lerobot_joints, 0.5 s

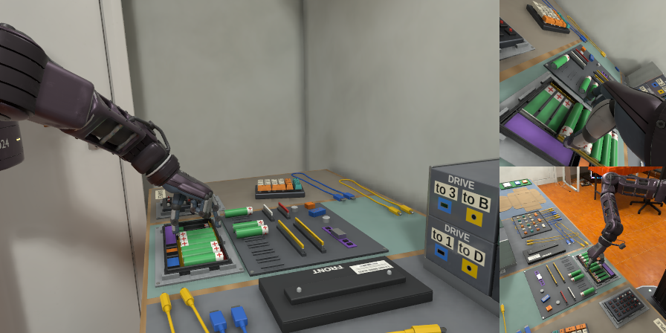R joints 97 46 -120 120 41 -58 87, 490 -127 31, 0 0 -100, 99 11 0, 48, tips 12 -2 105, 12 80 105, 5 38 53, -9 35 47, -18 35 43. Torso joints 598. Base. Camera 512 -794 290, 12 97 -22, 99 -14 -5
{"j1.pos": 97.0, "j2.pos": 46.4, "j3.pos": -119.7, "j4.pos": 119.7, "j5.pos": 40.7, "j6.pos": -57.8, "j7.pos": 87.3, "grip.pos": 59, "thumb_x.pos": 12.2, "thumb_y.pos": -1.7, "thumb_z.pos": 104.5, "index_x.pos": 11.8, "index_y.pos": 79.9, "index_z.pos": 105.3, "middle_x.pos": 5.4, "middle_y.pos": 37.8, "middle_z.pos": 52.9, "ring_x.pos": -8.8, "ring_y.pos": 35.4, "ring_z.pos": 47.0, "little_x.pos": -18.1, "little_y.pos": 34.9, "little_z.pos": 42.8, "t1.pos": 598.4, "forward.pos": 0.0, "left.pos": 0.0, "turn_left.pos": 0.0}

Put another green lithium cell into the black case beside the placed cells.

{"j1.pos": 99.2, "j2.pos": 38.3, "j3.pos": -120.1, "j4.pos": 96.3, "j5.pos": 56.1, "j6.pos": -45.8, "j7.pos": 71.5, "grip.pos": 63, "thumb_x.pos": 12.7, "thumb_y.pos": -3.5, "thumb_z.pos": 104.5, "index_x.pos": 12.3, "index_y.pos": 81.6, "index_z.pos": 105.3, "middle_x.pos": 5.4, "middle_y.pos": 36.7, "middle_z.pos": 61.2, "ring_x.pos": -8.7, "ring_y.pos": 34.3, "ring_z.pos": 53.5, "little_x.pos": -18.2, "little_y.pos": 33.8, "little_z.pos": 48.1, "t1.pos": 597.8, "forward.pos": -0.1, "left.pos": -0.2, "turn_left.pos": 0.0}
